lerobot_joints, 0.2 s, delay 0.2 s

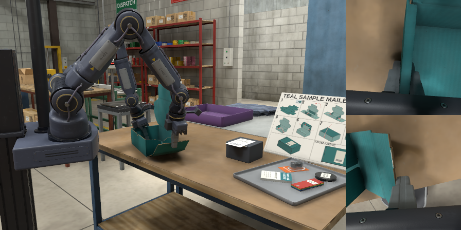R joints 5 39 -9 103 2 38 -16, 457 -232 91, 0 27 -96, 3 -96 -27, 0. L joints -29 56 -30 118 -9 -4 22, 452 151 24, 31 1 -95, 3 -100 0, 9. Torso joints 564. Base. Camera 22 -1326 443, 36 91 -19, 93 -37 -2
{"right_j1.pos": 5.4, "right_j2.pos": 38.6, "right_j3.pos": -9.4, "right_j4.pos": 102.8, "right_j5.pos": 2.3, "right_j6.pos": 38.2, "right_j7.pos": -16.0, "right_grip.pos": 0, "left_j1.pos": -28.9, "left_j2.pos": 56.0, "left_j3.pos": -29.7, "left_j4.pos": 118.3, "left_j5.pos": -9.2, "left_j6.pos": -4.4, "left_j7.pos": 22.1, "left_grip.pos": 8, "t1.pos": 564.1, "forward.pos": 0.0, "left.pos": 0.0, "turn_left.pos": 0.0}

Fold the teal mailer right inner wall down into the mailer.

{"right_j1.pos": 9.0, "right_j2.pos": 39.3, "right_j3.pos": -3.7, "right_j4.pos": 103.3, "right_j5.pos": 7.2, "right_j6.pos": 38.4, "right_j7.pos": -19.1, "right_grip.pos": 40, "left_j1.pos": -29.2, "left_j2.pos": 56.1, "left_j3.pos": -29.8, "left_j4.pos": 118.3, "left_j5.pos": -9.1, "left_j6.pos": -4.6, "left_j7.pos": 22.2, "left_grip.pos": 0, "t1.pos": 564.1, "forward.pos": 0.2, "left.pos": 0.0, "turn_left.pos": 0.0}
